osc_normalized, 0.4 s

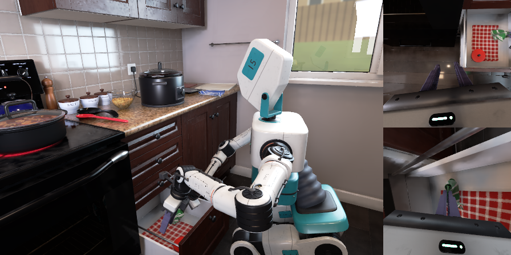R 552 -145 305, 53 -36 -77, -64 43 -64, 4. L 443 341 580, 37 -5 -93, -13 -99 0, 45. Base. Camera 116 1051 1226, 27 -91 -31, -96 -27 -3

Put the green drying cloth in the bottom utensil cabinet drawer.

[-0.102, 0.011, -0.101, 0.003, 0.112, 0.090, 1.00, 0.000, 0.000, 0.000, 0.000, 0.000, 0.000, 0.29, 0.000, 0.000, 0.000]
